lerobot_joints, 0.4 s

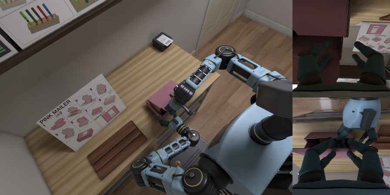R joints 79 16 -83 115 72 -99 7, 368 15 980, 17 -1 -99, 2 100 0, 29, tips 19 -23 131, 19 23 131, -19 23 131, -19 -22 131. L joints 45 31 -109 122 -44 -100 14, 405 62 908, 98 -1 -18, 0 100 -3, 60, tips 18 38 131, 19 -38 131, -19 -38 131, -19 38 131. Torso joints 718. Base. Camera 177 306 1774, 38 -25 -89, -67 -74 -8
{"right_j1.pos": 79.3, "right_j2.pos": 16.4, "right_j3.pos": -82.8, "right_j4.pos": 114.6, "right_j5.pos": 72.4, "right_j6.pos": -99.4, "right_j7.pos": 6.8, "right_grip.pos": 26, "right_thumb_x.pos": 18.6, "right_thumb_y.pos": -22.8, "right_thumb_z.pos": 131.1, "right_index_x.pos": 18.6, "right_index_y.pos": 22.7, "right_index_z.pos": 131.3, "right_middle_x.pos": -18.6, "right_middle_y.pos": 22.6, "right_middle_z.pos": 131.1, "right_ring_x.pos": -18.6, "right_ring_y.pos": -22.2, "right_ring_z.pos": 131.0, "left_j1.pos": 44.8, "left_j2.pos": 31.2, "left_j3.pos": -109.3, "left_j4.pos": 121.8, "left_j5.pos": -44.3, "left_j6.pos": -100.5, "left_j7.pos": 13.9, "left_grip.pos": 53, "left_thumb_x.pos": 18.3, "left_thumb_y.pos": 38.3, "left_thumb_z.pos": 130.9, "left_index_x.pos": 18.6, "left_index_y.pos": -37.7, "left_index_z.pos": 131.1, "left_middle_x.pos": -18.6, "left_middle_y.pos": -37.6, "left_middle_z.pos": 130.8, "left_ring_x.pos": -18.6, "left_ring_y.pos": 37.8, "left_ring_z.pos": 131.0, "t1.pos": 717.7, "forward.pos": 0.0, "left.pos": 0.0, "turn_left.pos": 0.0}

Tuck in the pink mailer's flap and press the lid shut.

{"right_j1.pos": 79.2, "right_j2.pos": 16.5, "right_j3.pos": -82.9, "right_j4.pos": 114.6, "right_j5.pos": 72.3, "right_j6.pos": -99.3, "right_j7.pos": 6.7, "right_grip.pos": 27, "right_thumb_x.pos": 18.6, "right_thumb_y.pos": -22.7, "right_thumb_z.pos": 131.3, "right_index_x.pos": 18.6, "right_index_y.pos": 22.8, "right_index_z.pos": 131.3, "right_middle_x.pos": -18.6, "right_middle_y.pos": 23.4, "right_middle_z.pos": 131.2, "right_ring_x.pos": -18.6, "right_ring_y.pos": -22.1, "right_ring_z.pos": 131.1, "left_j1.pos": 47.8, "left_j2.pos": 46.6, "left_j3.pos": -104.2, "left_j4.pos": 135.6, "left_j5.pos": -26.7, "left_j6.pos": -101.8, "left_j7.pos": 12.1, "left_grip.pos": 54, "left_thumb_x.pos": 18.3, "left_thumb_y.pos": 38.4, "left_thumb_z.pos": 130.9, "left_index_x.pos": 18.6, "left_index_y.pos": -38.0, "left_index_z.pos": 130.6, "left_middle_x.pos": -18.6, "left_middle_y.pos": -38.0, "left_middle_z.pos": 130.9, "left_ring_x.pos": -18.6, "left_ring_y.pos": 38.5, "left_ring_z.pos": 130.4, "t1.pos": 718.4, "forward.pos": 0.0, "left.pos": -0.1, "turn_left.pos": 0.0}
